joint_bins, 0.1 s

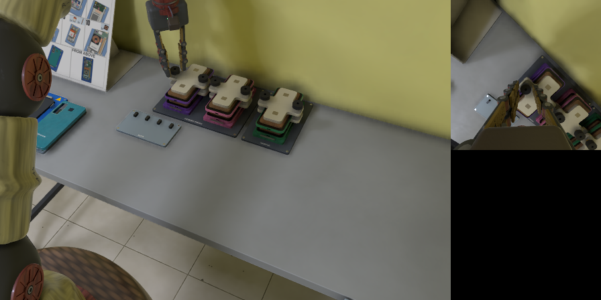R joints -24 43 16 65 0 56 -29, 706 299 89, 0 0 -100, 80 -60 0, 32. Torso joints 195. Base. Camera 23 -338 744, 56 39 -73, 56 -83 -2

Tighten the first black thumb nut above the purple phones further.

130 127 128 129 128 129 123 62 128 128 128 128
